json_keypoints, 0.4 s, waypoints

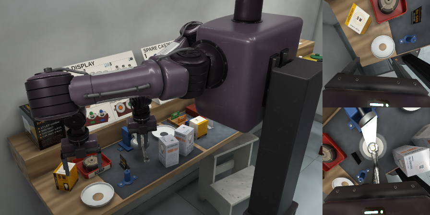R 403 86 112, 0 0 -100, -57 -82 0, 13. L 403 357 153, 0 0 -100, -50 -87 0, 96. Base. Camera -343 743 810, 62 -63 -47, -72 -69 -1
{"right": {"points": [403.5, 85.7, 232.1, 412.7, 99.6, 112.1, 394.0, 72.2, 112.0]}, "left": {"points": [402.3, 357.0, 272.9, 373.6, 306.9, 152.8, 431.6, 407.2, 153.0]}, "base": [0.0, 0.0, 0.000]}

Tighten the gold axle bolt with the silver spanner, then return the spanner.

{"right": {"points": [410.1, 92.8, 232.3, 416.7, 100.1, 112.3, 402.9, 85.7, 112.3]}, "left": {"points": [402.6, 357.1, 272.7, 373.7, 307.1, 152.6, 431.7, 407.4, 152.8]}, "base": [-0.2, 0.0, 0.000]}
